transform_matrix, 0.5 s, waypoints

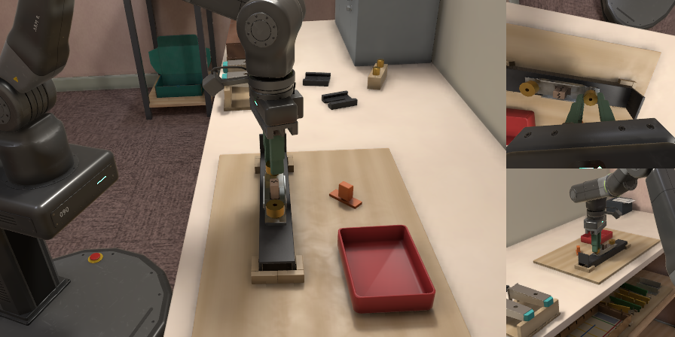R 646 -44 73, 0 0 -100, -58 81 0, 24. Camera 889 -666 482, -35 77 -53, 92 38 -6
matrix: -0.813 -0.582 -0.005 0.646 -0.582 0.813 -0.002 -0.044 0.005 0.001 -1.000 0.073; gripper: 0.024

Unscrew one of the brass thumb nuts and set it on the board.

matrix: -0.102 -0.995 -0.003 0.646 -0.995 0.102 -0.005 -0.044 0.005 0.002 -1.000 0.073; gripper: 0.018
